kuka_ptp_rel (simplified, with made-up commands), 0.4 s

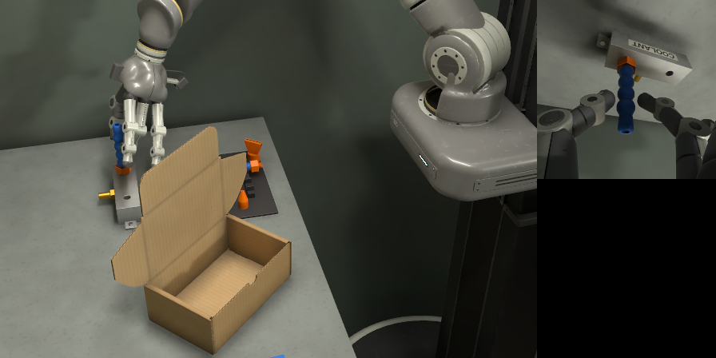R joints 56 43 31 99 -10 29 -143, 657 -274 124, 42 12 -90, -23 97 2, 28, tips 0 -27 176, 30 112 167, 0 24 178, -30 111 168. Torso joints 850. Base. Camera 718 1133 1040, -20 -77 -60, -96 26 -2

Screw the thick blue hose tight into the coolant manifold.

PTP_REL {A1 -15.06, A2 1.50, A3 -11.55, A4 -13.42, A5 -13.20, A6 23.90, A7 4.72}
GRIP(27.8)
SET_thumb({thumb_x 0.0, thumb_y 1.8, thumb_z 0.0})
SET_index({index_x 0.0, index_y 5.9, index_z -4.7})
SET_middle({middle_x 0.0, middle_y -0.7, middle_z 0.1})
SET_ring({ring_x 0.0, ring_y 8.3, ring_z -7.1})
